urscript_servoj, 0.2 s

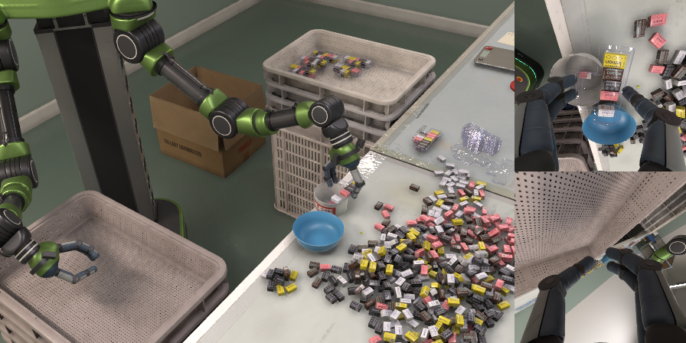R joints -9 40 70 34 -77 -133, 694 54 822, -21 84 -50, -88 6 47, 16, tips 0 -17 146, 12 16 147, -12 16 147. L joints 50 53 63 12 -77 164, 555 758 843, 0 0 -100, 84 55 0, 64, tips 0 41 145, 12 -40 146, -12 -40 147. Torso joints 408. Camera 1771 403 1880, -79 7 -61, 14 99 -6
servoj([-0.1488, 0.6941, 1.2290, 0.5891, -1.3437, -2.3156]) # right
rq_move(222) # right
set_thumb([0.000, -0.017, 0.146]) # right
set_index([0.012, 0.016, 0.147]) # right
set_middle([-0.012, 0.016, 0.147]) # right
servoj([0.8793, 0.9210, 1.1006, 0.2016, -1.3483, 2.8648]) # left
rq_move(125) # left
set_thumb([0.000, 0.041, 0.145]) # left
set_index([0.012, -0.040, 0.146]) # left
set_middle([-0.012, -0.040, 0.147]) # left
set_torso([0.408])

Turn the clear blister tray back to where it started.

rq_move(223) # right
set_index([0.012, 0.016, 0.146]) # right
set_middle([-0.012, 0.016, 0.146]) # right
servoj([0.9688, 0.9758, 0.9926, 0.2003, -1.2961, 2.8598]) # left
rq_move(156) # left
set_thumb([0.000, 0.035, 0.145]) # left
set_index([0.012, -0.036, 0.146]) # left
set_middle([-0.012, -0.034, 0.146]) # left
